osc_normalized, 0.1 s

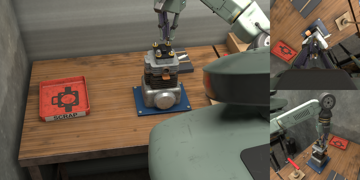R 742 -49 259, 0 0 -100, -72 -70 0, 13. Base. Camera -133 288 846, 73 -19 -66, -26 -97 -2

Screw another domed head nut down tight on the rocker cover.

[0.001, 0.001, -0.015, -0.001, 0.001, 0.089, 0.87, 0.000, 0.000, 0.000]
